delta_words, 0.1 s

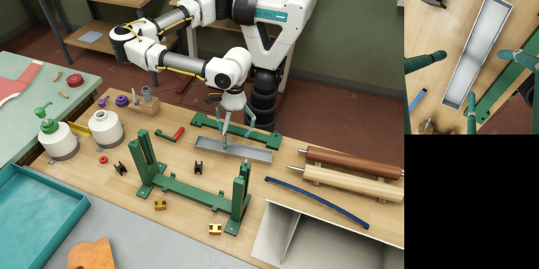R 66 751 655, -3 100 -8, 40 9 91, 101, tips 0 -56 200, 49 29 200, -49 29 200. Base. Camera 830, -4 75 66, 100 5 0

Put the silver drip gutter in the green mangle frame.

R right 14 down 28 away 2 tipnear 1 ccw 5 close 32t500509499i488493499m512493499 B500500500
